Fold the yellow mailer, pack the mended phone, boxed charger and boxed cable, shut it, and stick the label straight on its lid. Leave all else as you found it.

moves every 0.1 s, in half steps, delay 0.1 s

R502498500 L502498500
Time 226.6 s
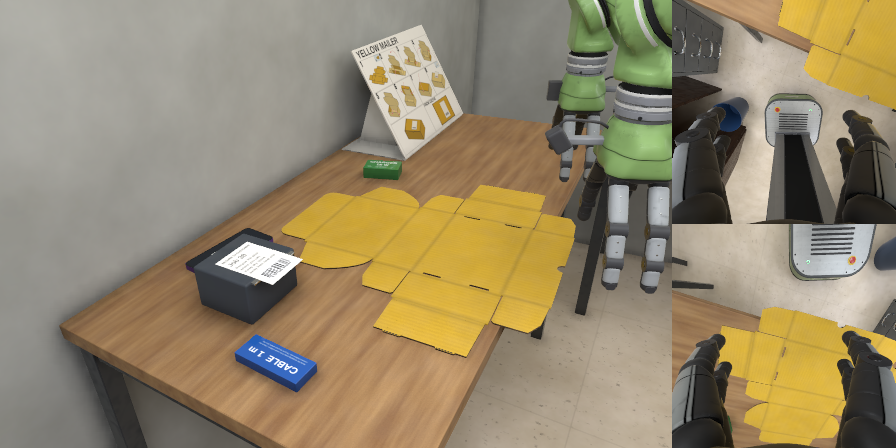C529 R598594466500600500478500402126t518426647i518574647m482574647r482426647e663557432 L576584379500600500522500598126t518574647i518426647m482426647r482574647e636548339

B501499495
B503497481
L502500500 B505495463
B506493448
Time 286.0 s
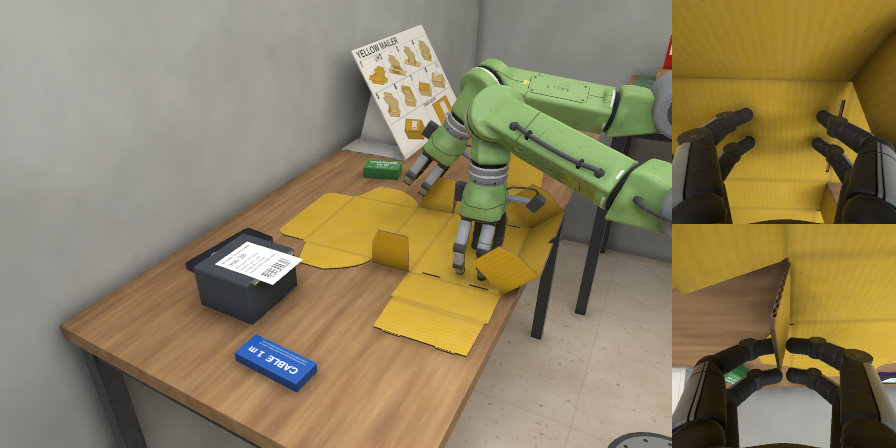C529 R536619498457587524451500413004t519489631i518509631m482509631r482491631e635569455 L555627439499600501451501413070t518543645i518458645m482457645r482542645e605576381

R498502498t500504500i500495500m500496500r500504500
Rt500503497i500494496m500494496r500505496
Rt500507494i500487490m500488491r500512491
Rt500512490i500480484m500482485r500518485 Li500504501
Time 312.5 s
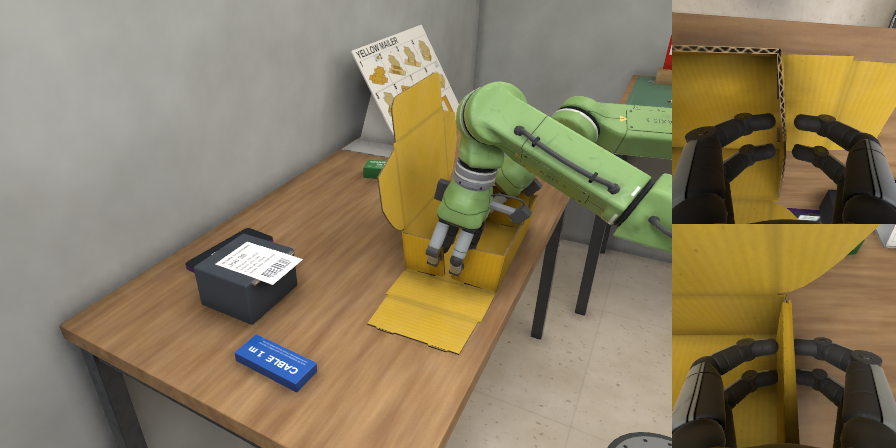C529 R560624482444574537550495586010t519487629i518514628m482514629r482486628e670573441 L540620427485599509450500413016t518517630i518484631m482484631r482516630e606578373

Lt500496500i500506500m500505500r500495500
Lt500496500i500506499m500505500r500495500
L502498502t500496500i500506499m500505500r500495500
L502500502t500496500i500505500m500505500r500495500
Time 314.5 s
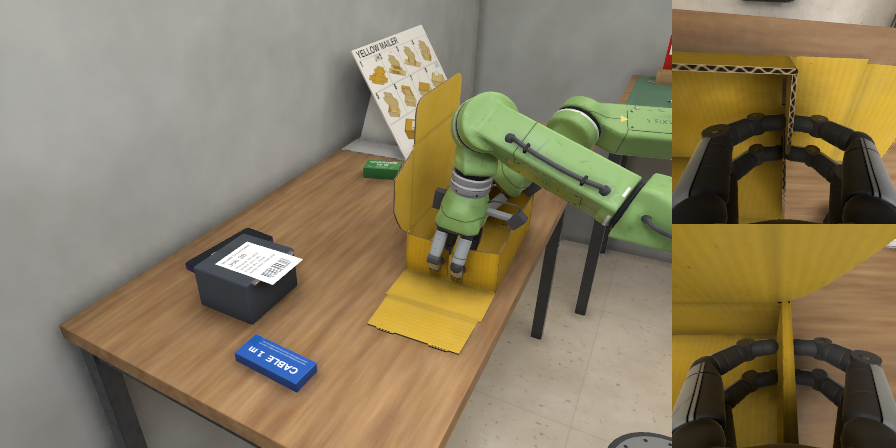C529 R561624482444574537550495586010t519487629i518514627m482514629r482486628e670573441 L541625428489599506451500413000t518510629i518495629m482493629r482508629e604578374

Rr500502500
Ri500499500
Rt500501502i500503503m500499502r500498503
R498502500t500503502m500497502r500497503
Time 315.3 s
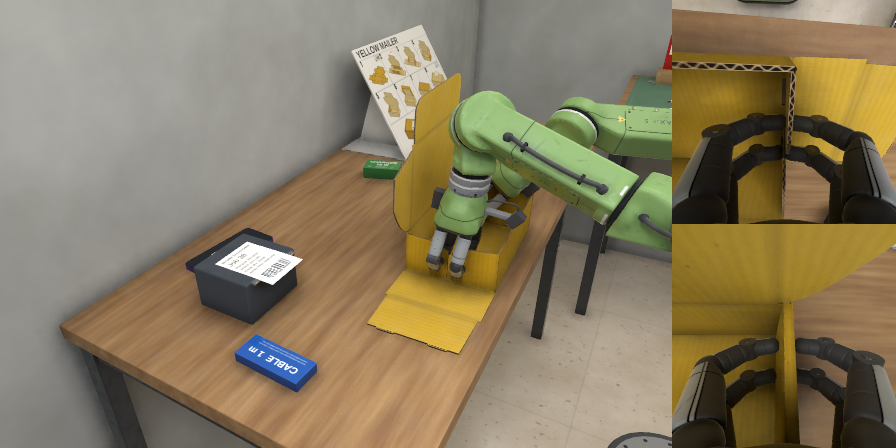C529 R560624482444574536549495587012t519488630i518517630m482513631r482484630e670573441 L541625428489599506451500413000t518510629i518495629m482493629r482508629e604578375

R502512500t500516489i500476484m500477483r500524484
R502514498t500513491i500480487r500518489
R502518500
R502520500 Li500513491
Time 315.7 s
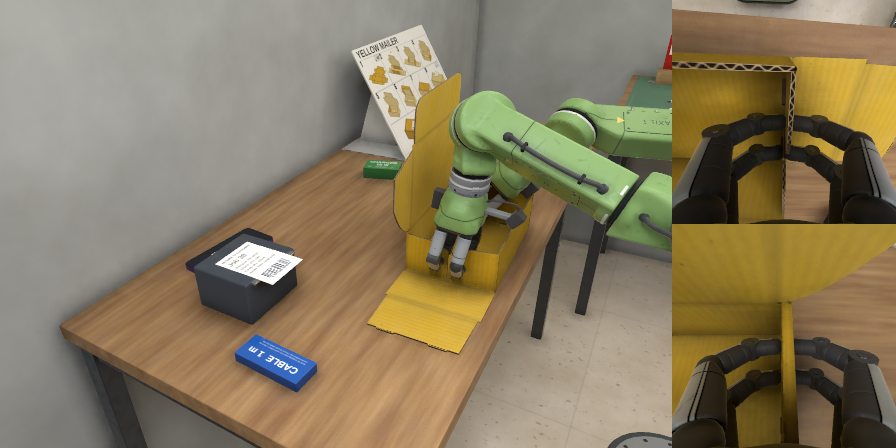C529 R560625483444574537550495587005t519492628i518513628m482511629r482490628e669573441 L541625428489599506451500413000t518510629i518495629m482493629r482508629e604578375

R502524500t499512492
Rm500478485r500519488
hold
hold
R504536499t500510493i500484491m500482489r500514491 Lt500493496i500511492m500512493r500487494
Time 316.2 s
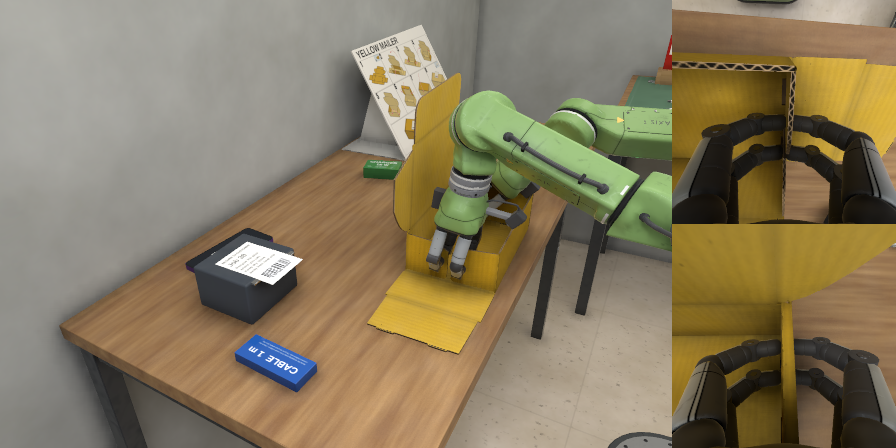C529 R560625483444574537550495586005t518492629i518513628m482511629r482490628e669573441 L541625428489599506451500413000t518510629i518495629m482493629r482508629e604578375

R504546499t500507495i500487493m500485491r500511493 Li500510493m500511494r500489494
R504552499t500506496i500489495m500488493r500509495 L504510499t500494497i500509494m500510495r500490495
R504558499t500504497i500491496m500489495r500507497 L502512500t500495497
Rt500503498i500492497m500490496r500505498 L500514500t500495498i500508495m500509495r500491496
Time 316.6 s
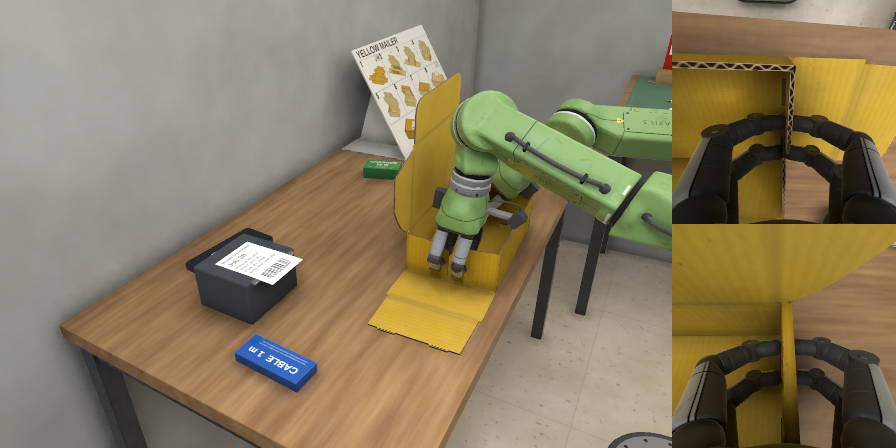C529 R560625482444574536550495587005t518492628i518513628m482512628r482491627e668573441 L541625428489599506451500413000t518510629i518495629m482493630r482508630e604577375

Ri500493498m500491497r500504499 L500516500
Rt500502499m500492497 Lt500496498m500508496
Ri500494498r500503499 Li500507496r500492496
Rm500493497
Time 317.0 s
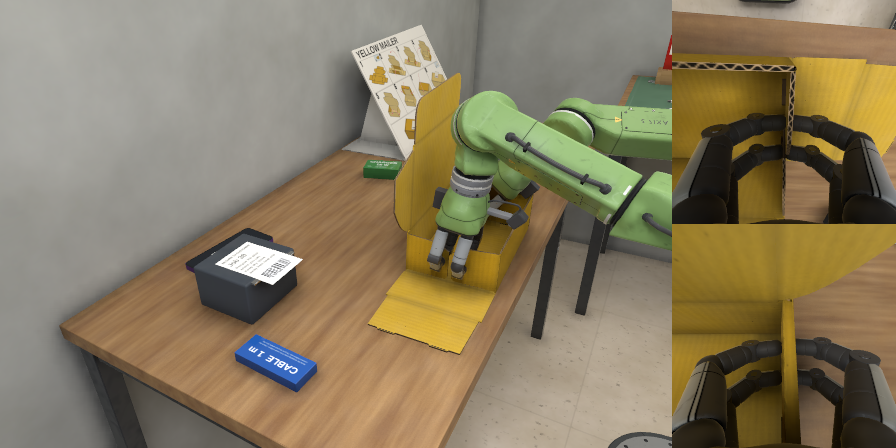C529 R560625482445576536549495587005t518492628i518513628m482512629r482491627e668573441 L541625428489599506451500413000t518510629i518495629m482493629r482508629e604578375

Rt500501500
Ri500495498r500502499
R504556501i500496499m500494498r500501500
R502558502t500500501m500495498
Ri500497500r500500501
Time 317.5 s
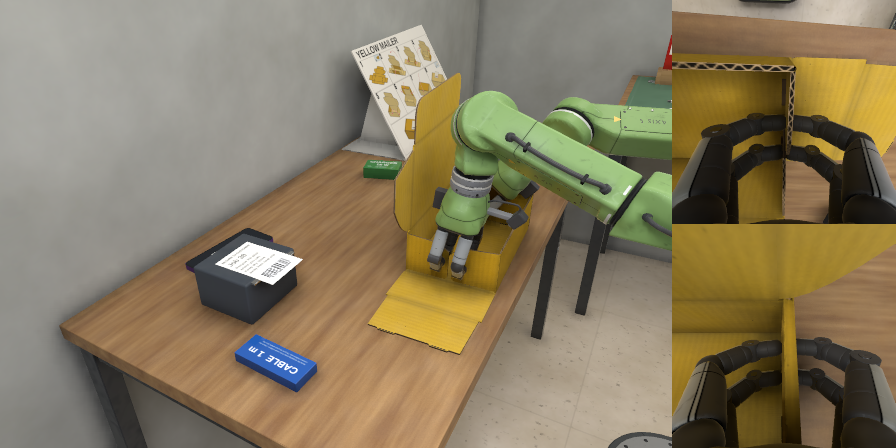C529 R560626482446576535549495587006t518492628i518514628m482512629r482491627e667573442 L541625428489599506451500413000t518510629i518495629m482493629r482508629e604578375

Rm500495499
Rt500499500r500499500
R503556504
R503552504i500497500m500496499
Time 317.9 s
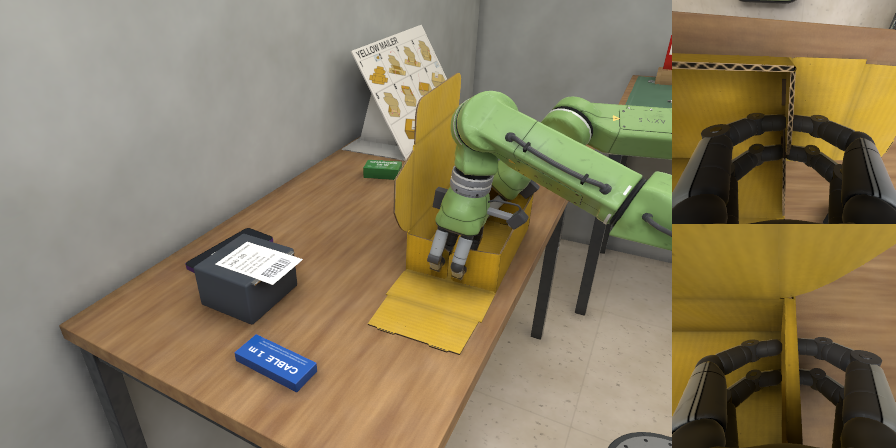C529 R560626482447577534549495587007t518491629i518515629m482513630r482490628e667573442 L541625428489599506451500413000t518510629i518495629m482493629r482508629e603578375

R505538503i500499500m500499500
R505520503i500501500m500501500
R503506504t500499500r500499500
R503496504t500498500i500502499m500502499r500498500
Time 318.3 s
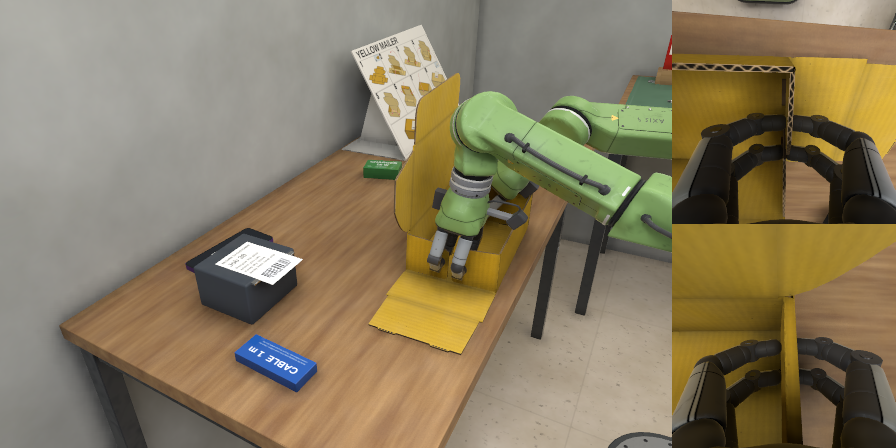C529 R560626482447578534549495587009t518491629i518515629m482514630r482489628e667573442 L541625428489599506451500413000t518510629i518495629m482493629r482508629e604578375

R502490502t500497500i500503499m500502499r500497500
R502490502i500502500
R500492500t500497500i500500501m500501500
Rt500496501m500501501r500498502
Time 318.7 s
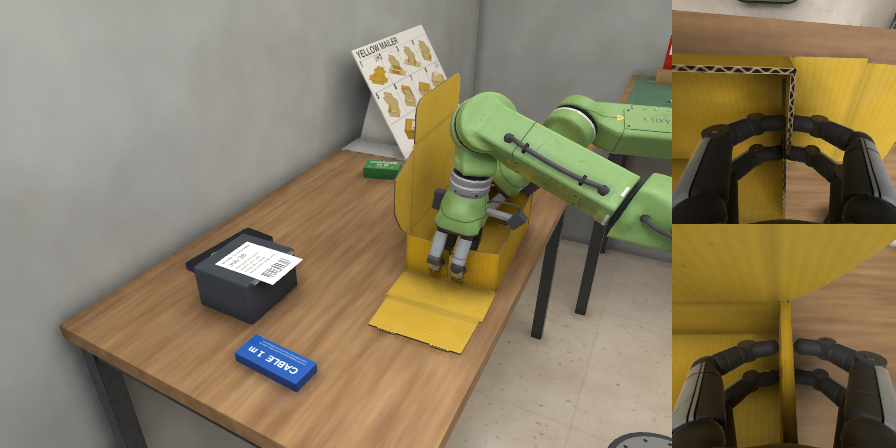C529 R560624482445575536549495587014t518488629i518518629m482516629r482487628e669573441 L541625428489599506451500413000t518510629i518495629m482494629r482508629e604578375

R500500500i500499501r500497502
Rt500497502
Ri500500501r500498501
hold
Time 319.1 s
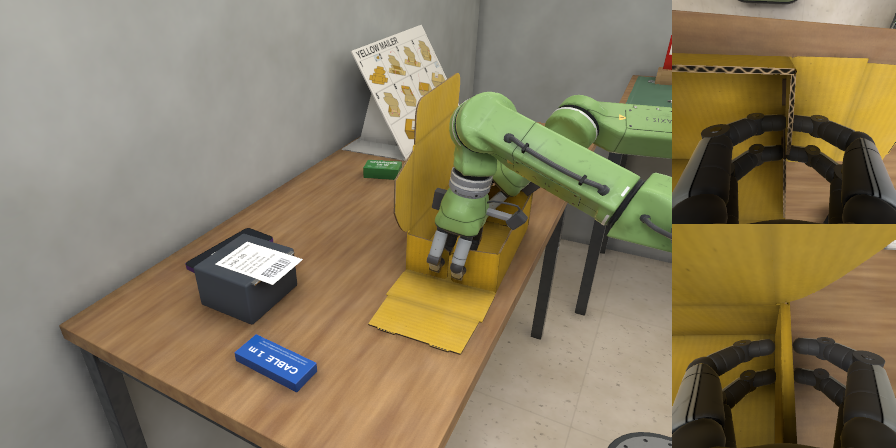C529 R560623482444574536549495587017t518484630i518517630m482517630r482483630e670573441 L541625428489599506451500413000t518510629i518495629m482494629r482508629e604578375

hold
Rr500500501
hold
R502502500
hold
Rr500501500
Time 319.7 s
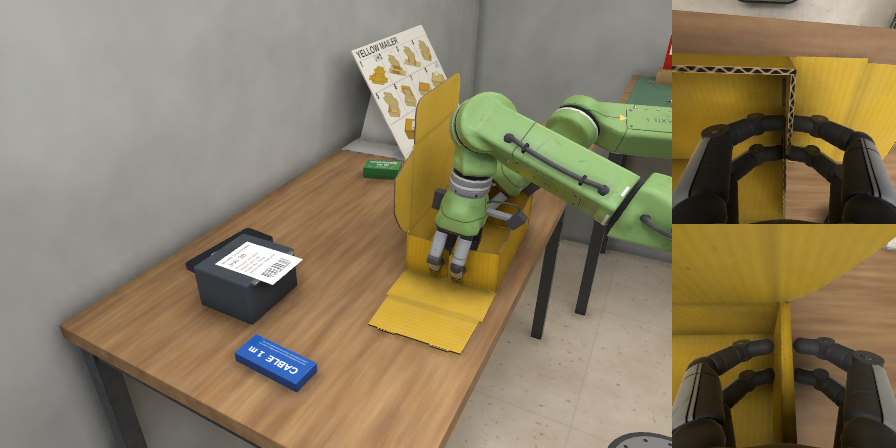C529 R560623482444574536549495587018t518483631i518517631m482517630r482482631e670573441 L541625428489599506451500413000t518510629i518495629m482494629r482508629e604578375

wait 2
Rr500502499 L502508500494500491500
L502504500491500486500
hold
Rr500502499
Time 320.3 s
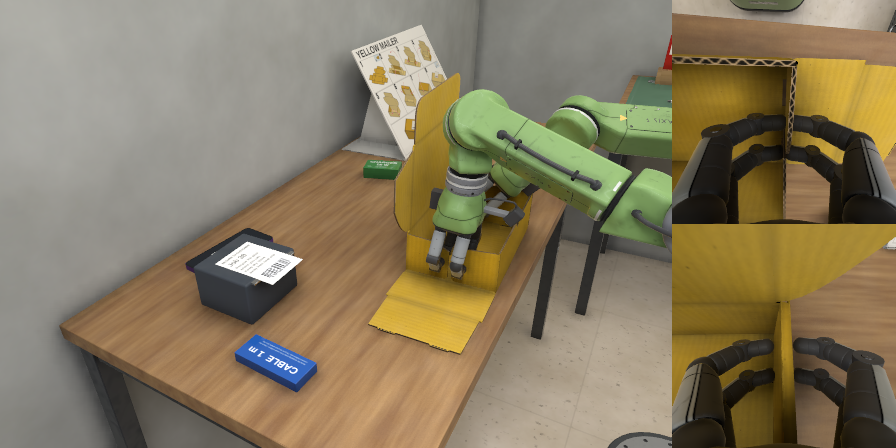C529 R560623482444574536549495587018t518483631i518517631m482517630r482483631e670573441 L541625428494600503451500413000t518510629i518495629m482493629r482508629e602576377

R502498500
hold
R500500500t500503500i500497500m500498501r500501500
R498502502t500505500i500495500m500496501r500500501
R496502503500498500500i500495500m500495500r500500501
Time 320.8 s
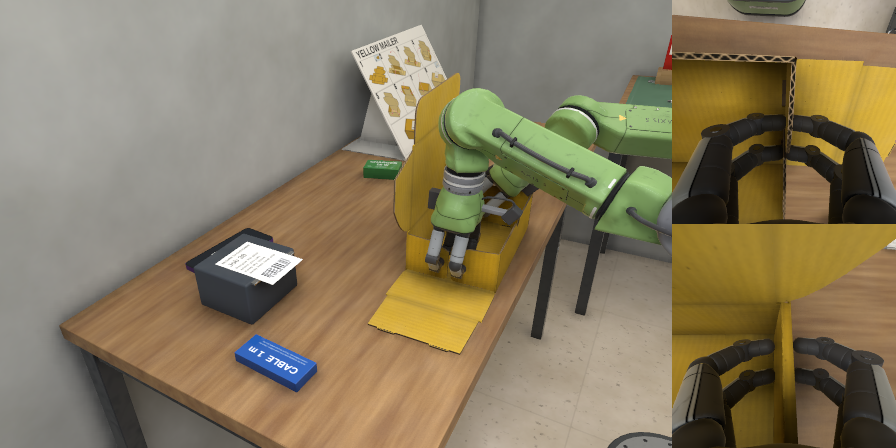C529 R560623482444574536549495587015t518485631i518516631m482516631r482483630e670573441 L541625428495600502451499413000t518510629i518495629m482494629r482508629e601576377

R498504500t500504500i500495500m500495500r500501500
R500506500t500498500i500499500m500495500r500500499
R500510500t500499499m500499499r500501499
R500512500t500505496i500490494m500491494r500511495
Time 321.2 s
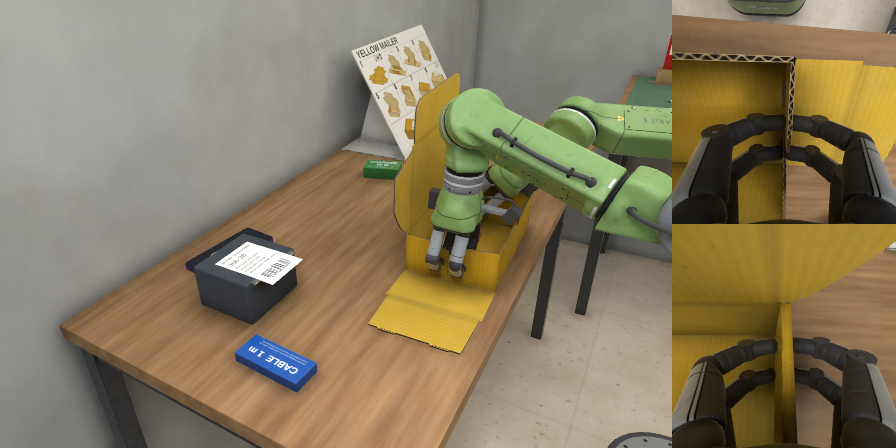C529 R560624483443574536549495587010t518486631i518513631m482511631r482483631e670573441 L541625428495600502451499413000t518510629i518495629m482494629r482508629e601576377

R502514498t500513492i500481487m500482487r500520488
R502516498t501516490i500475482m500476483r500524484
R502518498t501512492r500519488
R502520498i500477484
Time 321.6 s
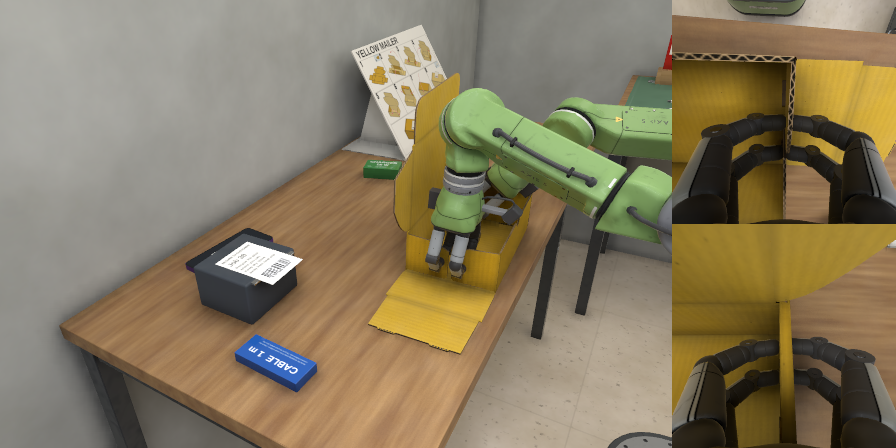C529 R560625483444575536549495587005t519490628i518511629m482510629r482489628e669573441 L541625428495600502451499413000t518510629i518495629m482494629r482508629e601576377

hold
Rt499512491m500478484r500519487
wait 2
R502532498t500509493i500481488m500482488r500515490
R502542498t500507495i500484491m500485491r500512493
R502550498t500506497i500487493m500487493r500510495 L502508500
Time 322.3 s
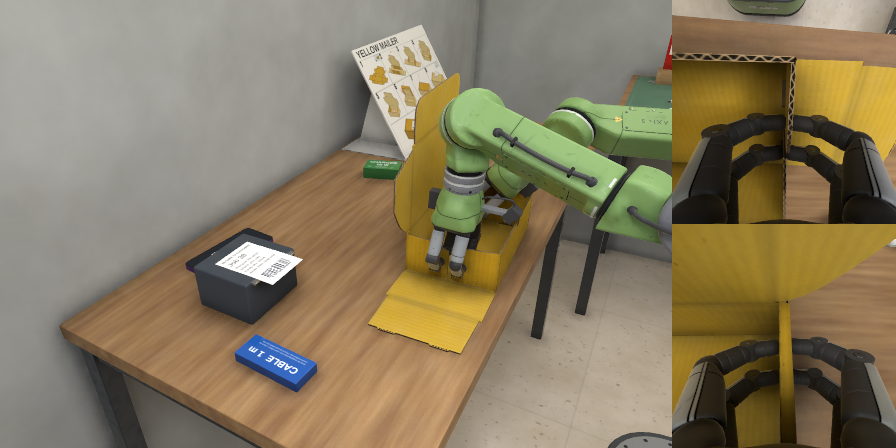C529 R560625483444575536549495587005t518490629i518511629m482510629r482489628e669573441 L541625428495600502451499413000t518510629i518495629m482494629r482508629e601576377

R504554497502498500500t500504497i500489494m500489494r500508496 L500512500
R504554497t500503498i500490495m500490495r500506497
Rm500491496r500505498 L500514500
Rt500502499i500491496m500492496
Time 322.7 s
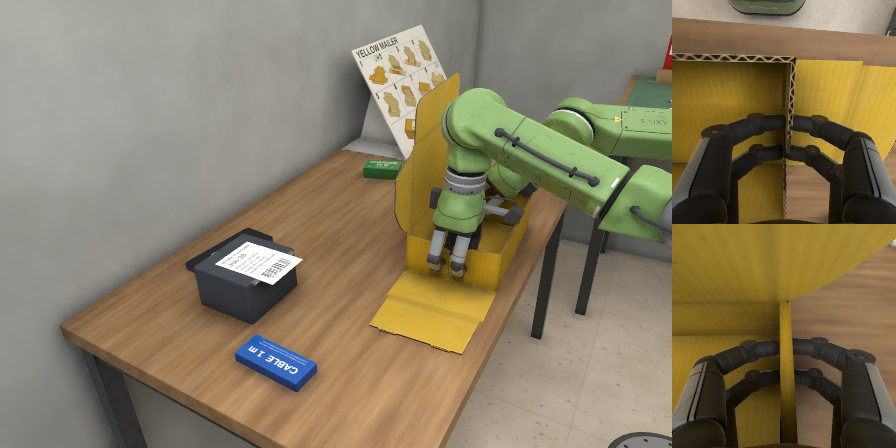C529 R559625483444575536549495587005t518490628i518511629m482510629r482489628e668573442 L541625428495600502451499413000t518510629i518495629m482494629r482508629e601576377

Rr500504498
Ri500492497
Rm500493497r500503499
Rt500501500i500493497
R502554500m500494498r500502500
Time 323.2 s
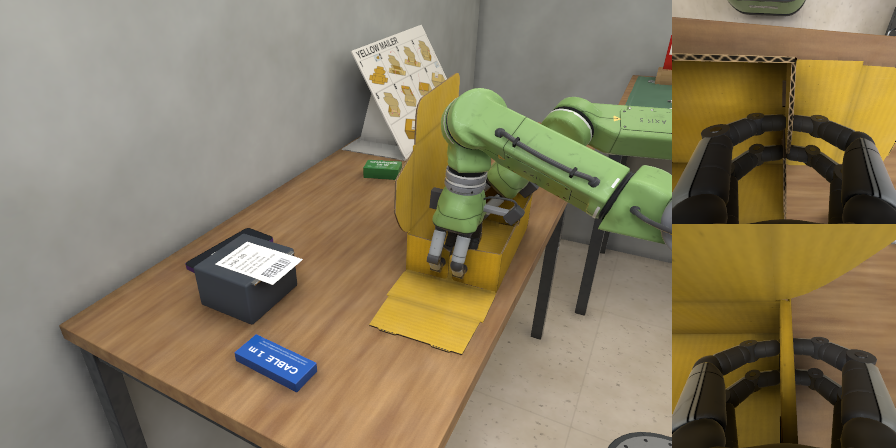C529 R559625483445576535548495587005t518490628i518512629m482511629r482489628e667573442 L541625428494600502451499413000t518510629i518495629m482494629r482508629e601576377

R502556500t500500501i500494498m500495498r500501500
hold
R502556500t500499501i500495499
R502556500m500495498
Rr500500499
